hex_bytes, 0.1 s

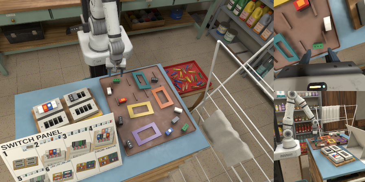R -43 843 716, -1 100 3, -100 -1 -7, 58. Base. Camera 1779, 8 81 58, 99 -10 0

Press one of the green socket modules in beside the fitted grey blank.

7FD7F383A8078097F179C800800800
